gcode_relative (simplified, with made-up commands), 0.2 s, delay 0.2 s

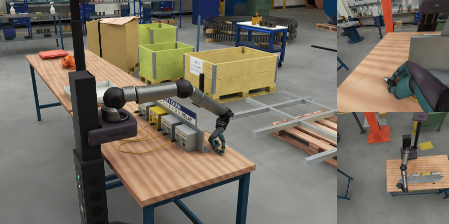R 571 -213 15, -2 -65 -76, -100 6 -2, 3, tips 15 35 124, 15 63 125, 6 44 64, -10 41 57, -22 41 52. Base. Camera -468 -1599 915, 43 83 -37, 89 -46 0

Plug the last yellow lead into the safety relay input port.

G91 G1 X4.5 Y-11.8 Z40.3 A-0.2 B-0.1 C0.0 S0.0
M100 (thumb) -1.3 -6.1 2.4
M100 (index) -1.5 5.2 1.5
M100 (ring) -0.1 1.1 -1.0
